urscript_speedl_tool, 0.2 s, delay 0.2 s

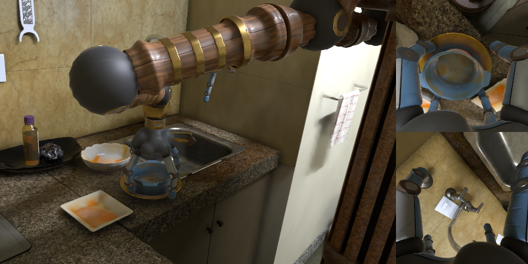R -5 276 1499, -67 61 42, -58 -7 -81, 195, tips 0 -109 179, 145 0 158, 0 110 178, -146 0 157. L -88 527 962, 0 100 5, 71 3 -71, 170, tips 0 95 177, 93 0 180, 0 -95 179, -69 -2 180. Camera 580, 4 35 94, 99 -10 0

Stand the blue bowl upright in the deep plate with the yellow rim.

speedl(in_tool([0.000, 0.000, 0.000, 0.00, 0.00, 0.00]), a=5) # right
rq_move(0) # right
set_thumb([0.000, 0.000, 0.000]) # right
set_index([0.000, 0.000, 0.000]) # right
set_middle([0.000, 0.000, 0.000]) # right
set_ring([0.000, 0.000, 0.000]) # right
speedl(in_tool([0.000, -0.002, -0.011, 0.00, 0.00, 0.00]), a=5) # left
rq_move(41) # left
set_thumb([0.000, 0.016, -0.001]) # left
set_index([0.000, 0.000, 0.000]) # left
set_middle([0.000, 0.000, 0.000]) # left
set_ring([0.024, -0.002, -0.001]) # left
